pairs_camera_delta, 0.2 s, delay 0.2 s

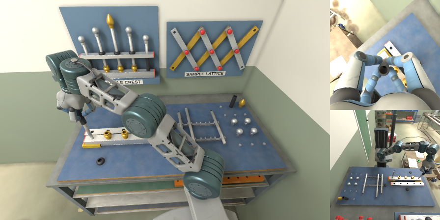R -371 14 640, -29 57 77, 95 7 30, 22, tips 0 -22 155, 18 0 155, 0 20 155, -22 0 155. Base. Head -4 43. Camera 683, 0 -73 -68

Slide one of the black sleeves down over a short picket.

position x=+0 y=+35 z=+32 rotation rx=+2.7 ry=-3.2 rz=+3.5 grip=-15 thumb thumb_x=+0 thumb_y=+1 thumb_z=+0 index index_x=-7 index_y=+0 index_z=-4 middle middle_x=+0 middle_y=-7 middle_z=-3 ring ring_x=+9 ring_y=+0 ring_z=-4 | base forward=+0 left=+0 turn_left=+0.0
